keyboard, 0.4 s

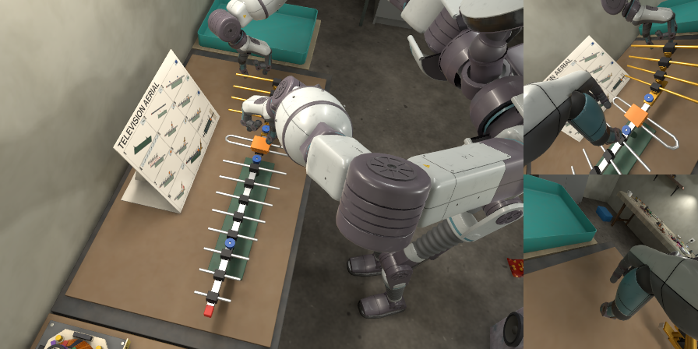R 23 1008 1209, 0 100 -1, 96 0 28, 32, tips 21 22 153, 22 94 155, 9 55 92. L 34 907 823, 1 100 0, 77 0 -64, 32, tips 22 -22 153, 21 -94 154, 8 -54 93. Base. Camera 1119, 4 80 59, 100 -5 0

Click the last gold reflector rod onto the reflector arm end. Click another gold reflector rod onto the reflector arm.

esc
